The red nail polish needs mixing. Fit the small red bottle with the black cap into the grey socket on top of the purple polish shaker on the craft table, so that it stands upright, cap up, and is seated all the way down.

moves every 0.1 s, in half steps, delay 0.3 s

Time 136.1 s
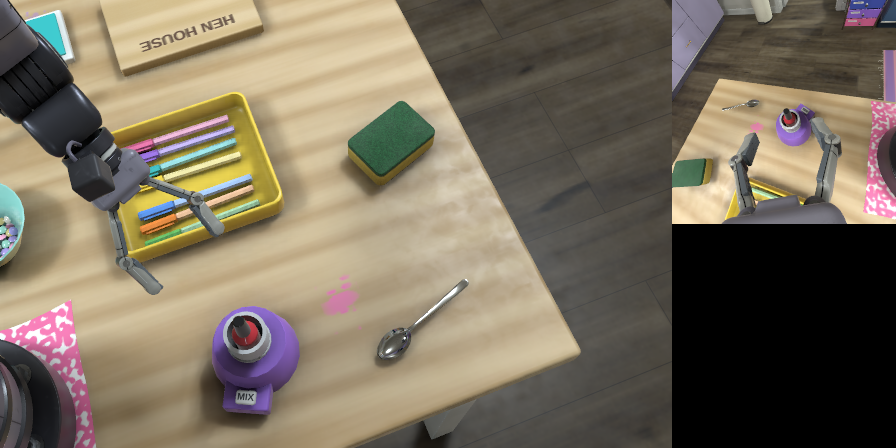C566 R458652312553569451432500426064

hold
hold
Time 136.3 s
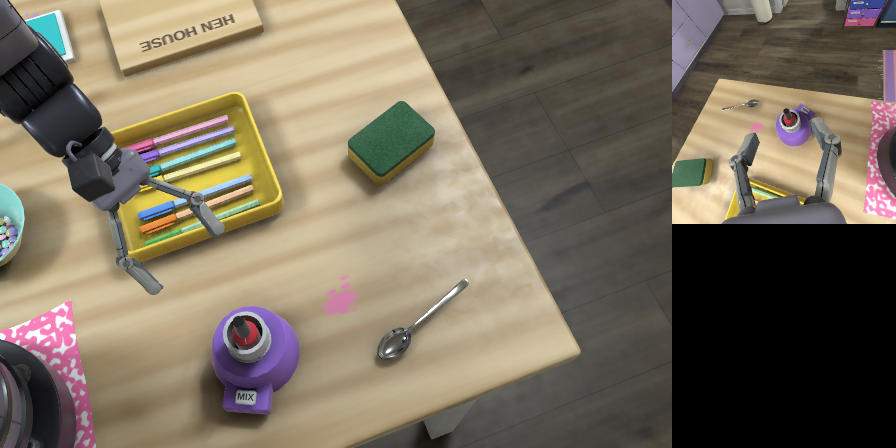C566 R458652312553569451432500426064

done
